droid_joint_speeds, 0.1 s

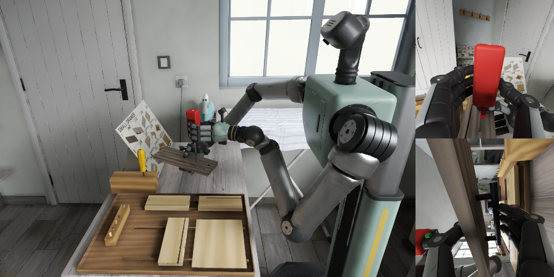R joints 71 56 -114 89 32 37 -104, 600 -129 127, 34 94 0, 1 -1 -100, 47, tips 0 -32 144, 23 32 146, 0 33 146, -23 35 147. L joints 21 1 -62 124 54 -43 71, 553 -100 302, 93 -36 1, -36 -93 1, 35, tips 0 28 145, 23 -24 146, 0 -25 146, -23 -25 146. Torso joints 693. Base. Camera 449 914 725, 5 -91 -42, -100 -5 -2

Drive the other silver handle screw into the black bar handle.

[0.00, 0.00, 0.00, 0.00, 0.00, 0.00, 0.00, 0.74, 0.000, 0.000, 0.000, 0.000, 0.000, 0.000, 0.000, 0.000, 0.000, 0.000, 0.000, 0.000, 0.00, 0.00, 0.00, 0.00, 0.00, 0.00, 0.00, 0.84, 0.000, 0.000, 0.000, 0.000, 0.000, 0.000, 0.000, 0.000, 0.000, 0.000, 0.000, 0.000, 0.000, 0.000, 0.000, 0.00]
